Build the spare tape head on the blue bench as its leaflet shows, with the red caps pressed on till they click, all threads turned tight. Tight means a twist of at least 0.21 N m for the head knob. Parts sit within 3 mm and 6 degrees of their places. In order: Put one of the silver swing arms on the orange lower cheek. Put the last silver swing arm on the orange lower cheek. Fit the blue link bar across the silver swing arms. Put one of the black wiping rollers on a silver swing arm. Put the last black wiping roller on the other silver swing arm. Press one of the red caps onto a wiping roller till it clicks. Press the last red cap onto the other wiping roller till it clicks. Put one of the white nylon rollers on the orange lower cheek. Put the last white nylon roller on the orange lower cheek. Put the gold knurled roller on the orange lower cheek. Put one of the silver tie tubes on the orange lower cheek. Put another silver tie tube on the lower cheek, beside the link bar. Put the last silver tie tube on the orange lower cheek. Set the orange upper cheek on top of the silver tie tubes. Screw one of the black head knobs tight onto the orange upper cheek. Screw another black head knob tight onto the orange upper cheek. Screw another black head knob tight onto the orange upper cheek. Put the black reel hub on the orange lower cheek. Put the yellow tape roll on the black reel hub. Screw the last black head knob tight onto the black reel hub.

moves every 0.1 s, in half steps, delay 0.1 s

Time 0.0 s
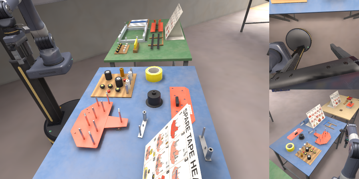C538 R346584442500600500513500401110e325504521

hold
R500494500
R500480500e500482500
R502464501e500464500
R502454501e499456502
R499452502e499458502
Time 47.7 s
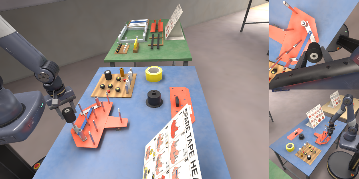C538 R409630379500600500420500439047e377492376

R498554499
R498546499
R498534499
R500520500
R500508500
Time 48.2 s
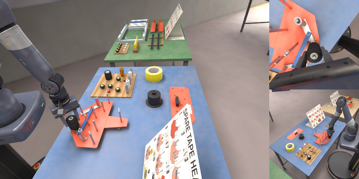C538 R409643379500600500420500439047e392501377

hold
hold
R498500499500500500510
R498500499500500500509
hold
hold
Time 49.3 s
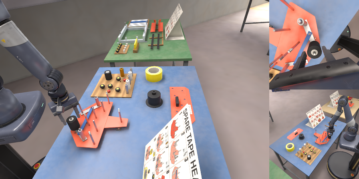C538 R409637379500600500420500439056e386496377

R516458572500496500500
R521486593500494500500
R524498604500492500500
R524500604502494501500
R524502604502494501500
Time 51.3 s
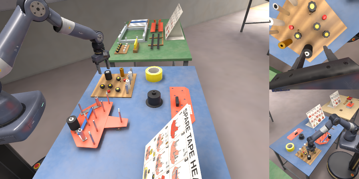C538 R433635485500600499438499422064e390526433

R507512529
R501502507
hold
R499498497502500501500
R499498497
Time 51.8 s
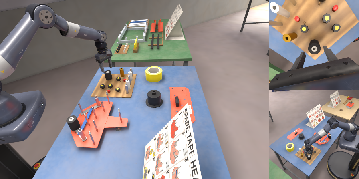C538 R435638493500600499439500420064e391533437

hold
hold
hold
R499516497
R499534497
R499542497
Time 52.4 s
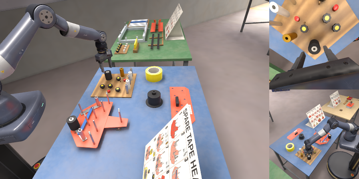C538 R435640493500600500439500420064e391534437

R498538499
R498532499
R499522497
R499510497
hold
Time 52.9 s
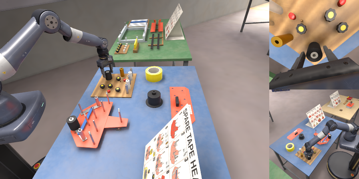C538 R435650493500600500439500420064e393539439

hold
R498498499500500500460
R498498499500500500460
R499498497500500500460
R499498497500500500460
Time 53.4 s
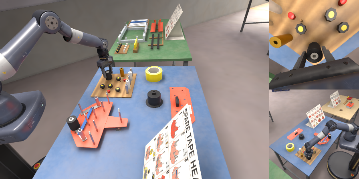C538 R435650493500600500439500420050e393540440

R499498497500500500460
R498498499501500498490
R499498497501500498490
R499498497500500500490
hold
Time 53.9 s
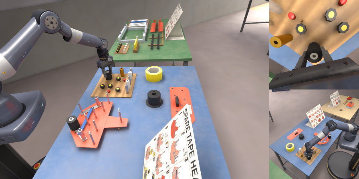C538 R435650493500600500439500420047e393540440

hold
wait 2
R497466496
R496438491
R489434465
R482446432
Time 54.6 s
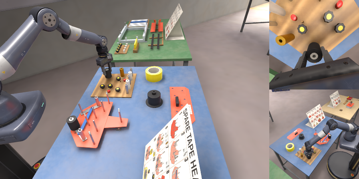C538 R435644492500600500439500420047e392535438

R477460411500498500500
R474472404500496500500
R473478402
R473478402499498502500
R473480402497496501500
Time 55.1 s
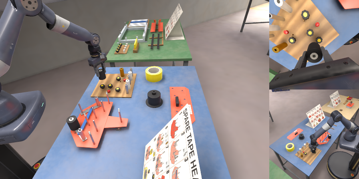C538 R429634469500600501441501419047e387516424

R475480403
R475478403500498500500
R474478400500498500500
R473478402
R473478402499498502500
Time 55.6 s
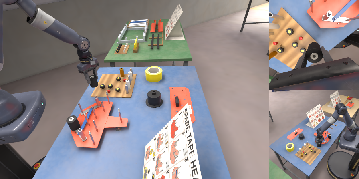C538 R422628443500600501443501418047e382502409

R474478400500496500500
R475480403
R475482403497498501500
R475482403497496501500
R479486421
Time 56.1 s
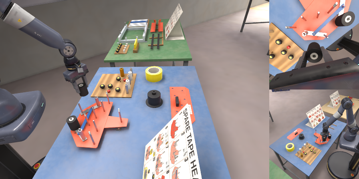C538 R415623416500600500445500417047e375493393

R485490440
R493494467
hold
hold
hold
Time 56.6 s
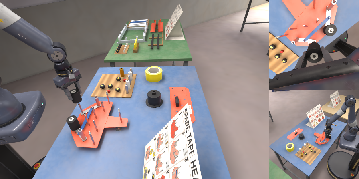C538 R412621403500600500446500416047e370490386

R500514500
R500530500
R500530500
R498522499
R498520499
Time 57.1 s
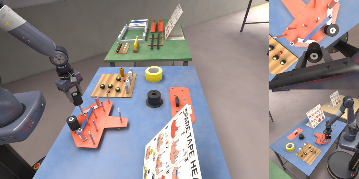C538 R412626403500600500446500416047e375492388

R500522500
R500538500
R498550499
R499554497
R499548497
